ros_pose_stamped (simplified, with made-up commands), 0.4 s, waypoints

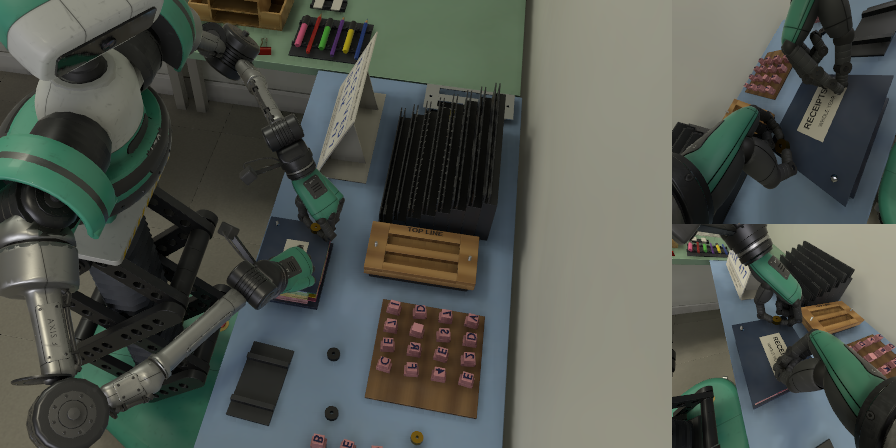R 332 -48 78, -30 30 -91, 70 71 1, 0, tips 16 43 124, 24 50 125, 5 45 121, -10 42 58, -21 41 53. L 377 69 62, 0 2 -100, -80 60 1, 7, tips 19 -30 106, 18 -62 107, 6 -43 69, -10 -40 61, -21 -40 56. Base. Camera 562 -761 1184, -11 60 -79, 98 18 0
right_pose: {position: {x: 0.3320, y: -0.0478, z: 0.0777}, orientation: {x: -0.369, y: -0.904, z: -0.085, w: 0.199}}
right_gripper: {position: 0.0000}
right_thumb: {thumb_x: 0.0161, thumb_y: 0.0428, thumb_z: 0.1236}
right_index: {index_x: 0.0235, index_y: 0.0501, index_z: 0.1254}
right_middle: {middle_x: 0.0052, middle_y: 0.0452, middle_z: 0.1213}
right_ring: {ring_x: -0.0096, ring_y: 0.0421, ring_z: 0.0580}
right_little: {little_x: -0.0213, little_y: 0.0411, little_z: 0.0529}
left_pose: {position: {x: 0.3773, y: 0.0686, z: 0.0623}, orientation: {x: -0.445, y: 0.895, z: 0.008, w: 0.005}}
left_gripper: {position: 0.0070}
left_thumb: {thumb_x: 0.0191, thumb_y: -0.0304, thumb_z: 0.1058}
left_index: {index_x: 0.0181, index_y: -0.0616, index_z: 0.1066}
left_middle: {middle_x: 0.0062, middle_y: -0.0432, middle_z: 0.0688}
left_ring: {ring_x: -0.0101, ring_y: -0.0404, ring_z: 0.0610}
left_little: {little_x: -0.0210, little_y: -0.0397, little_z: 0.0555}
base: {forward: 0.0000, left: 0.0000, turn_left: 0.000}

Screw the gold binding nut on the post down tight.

right_pose: {position: {x: 0.3313, y: -0.0499, z: 0.0705}, orientation: {x: -0.369, y: -0.903, z: -0.082, w: 0.202}}
right_gripper: {position: 0.0005}
right_thumb: {thumb_x: 0.0164, thumb_y: 0.0565, thumb_z: 0.1180}
right_index: {index_x: 0.0213, index_y: 0.0425, index_z: 0.1224}
right_middle: {middle_x: 0.0051, middle_y: 0.0434, middle_z: 0.1212}
right_ring: {ring_x: -0.0106, ring_y: 0.0428, ring_z: 0.0566}
right_little: {little_x: -0.0216, little_y: 0.0415, little_z: 0.0512}
left_pose: {position: {x: 0.3813, y: 0.0679, z: 0.0624}, orientation: {x: -0.031, y: 0.999, z: 0.004, w: 0.002}}
left_gripper: {position: 0.0087}
left_thumb: {thumb_x: 0.0194, thumb_y: -0.0285, thumb_z: 0.1052}
left_index: {index_x: 0.0180, index_y: -0.0628, index_z: 0.1061}
left_middle: {middle_x: 0.0062, middle_y: -0.0432, middle_z: 0.0698}
left_ring: {ring_x: -0.0101, ring_y: -0.0403, ring_z: 0.0622}
left_little: {little_x: -0.0210, little_y: -0.0397, little_z: 0.0557}
base: {forward: 0.0001, left: 0.0001, turn_left: 0.000}
